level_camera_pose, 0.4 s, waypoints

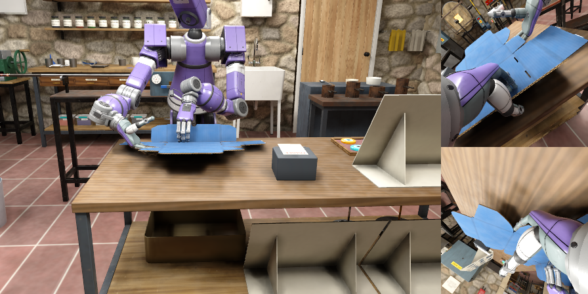R -229 331 1225, 97 -18 -18, 15 98 -14, 96, tips 15 -12 123, 21 96 126, 4 107 125, -12 107 121. L -154 395 1440, -5 100 2, 6 -1 100, 44, tips 15 -17 125, 21 -76 126, 4 -76 125, -13 -77 122. Base. Camera 416, 0 29 96, 100 -1 0
R443583556597482482515598486096t500500500i500500500m500500500r500500500 L461599610495600502506499600044t500500500i500500500m500500500r500500500 B500500500

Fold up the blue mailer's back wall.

Rt499501500i500499500r500499500 L462602610495600502506499600045i500499500m500498501
